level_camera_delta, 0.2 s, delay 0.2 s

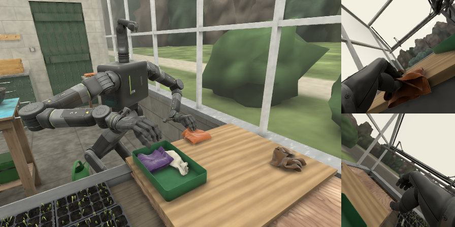R -77 349 642, 62 71 -32, 63 -70 -34, 50, tips 15 15 125, 21 79 125, 4 79 126, -12 80 122, -28 81 110. L 114 567 1176, 46 55 -70, -31 84 46, 0, tips 14 -38 125, 21 -51 126, 4 -48 126, -13 -47 122, -28 -49 109. Base. Camera 1379, -1 36 93, 100 4 0

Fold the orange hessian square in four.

R500500500500500500501t500500500i500500500m500500500r500500500l500500500 L500511500498500499500t501486495i499509497m501504498l500500500 B500500500
